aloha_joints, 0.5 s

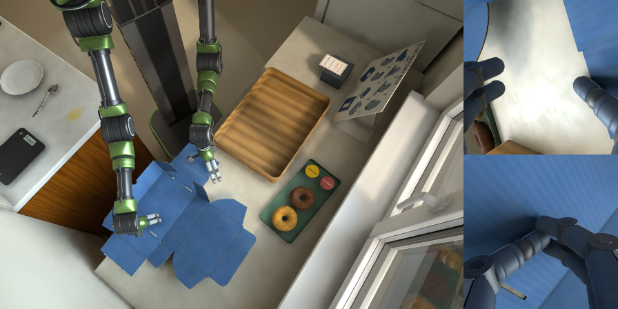R joints 26 41 42 -10 -88 -106, 612 -432 816, -1 53 -84, 22 83 52, 0, tips 0 -1 142, 12 5 147, -12 7 146. L joints -38 22 77 -2 -94 25, 595 -123 842, 69 -16 -70, -69 16 -71, 62, tips 0 39 146, 12 -41 147, -12 -41 147. Torso joints 630. Base. Camera 999 -258 2120, -32 18 -93, 56 83 -3
[-0.665, 0.380, 1.336, -0.042, -1.632, 0.437, 0.49, 0.000, 0.039, 0.146, 0.012, -0.041, 0.147, -0.012, -0.041, 0.147, 0.460, 0.722, 0.741, -0.176, -1.544, -1.851, 0.00, 0.000, -0.001, 0.142, 0.012, 0.005, 0.147, -0.012, 0.007, 0.146, 0.630, 0.000, 0.000, 0.000]

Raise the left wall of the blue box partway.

[-0.680, 0.364, 1.366, -0.043, -1.648, 0.464, 0.56, 0.000, 0.046, 0.146, 0.012, -0.041, 0.147, -0.012, -0.041, 0.147, 0.456, 0.731, 0.703, -0.184, -1.528, -1.843, 0.00, 0.000, -0.002, 0.143, 0.012, 0.001, 0.145, -0.012, 0.000, 0.145, 0.629, 0.000, 0.000, 0.000]
